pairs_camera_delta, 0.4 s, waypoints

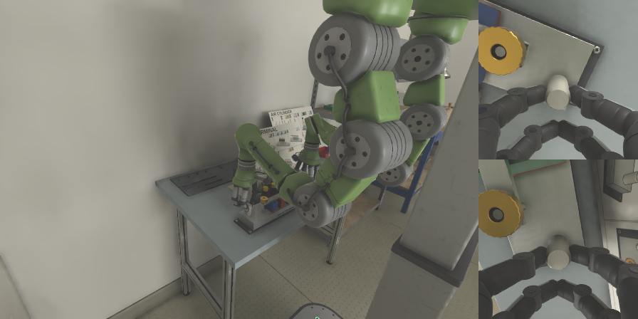R 288 94 1024, -4 92 40, -48 -37 80, 14, tips 17 -15 145, 18 16 146, -18 3 145, -18 -6 145. L 18 162 840, -5 92 40, -51 32 -80, 15, tips 19 15 146, 18 -16 146, -18 -4 145, -18 5 145. Base. Camera 551, 4 -92 -40

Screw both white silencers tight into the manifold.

R: position x=+1 y=-1 z=-1 rotation rx=-0.2 ry=+2.3 rz=+1.1 grip=-14 thumb thumb_x=+1 thumb_y=+32 thumb_z=-19 index index_x=+0 index_y=-44 index_z=-31 middle middle_x=+0 middle_y=-42 middle_z=-36 ring ring_x=+0 ring_y=+41 ring_z=-34 | L: position x=+1 y=-1 z=+0 rotation rx=-0.1 ry=+2.4 rz=+1.0 grip=-15 thumb thumb_x=-1 thumb_y=-32 thumb_z=-19 index index_x=+1 index_y=+46 index_z=-32 middle middle_x=+0 middle_y=+41 middle_z=-34 ring ring_x=+0 ring_y=-41 ring_z=-33
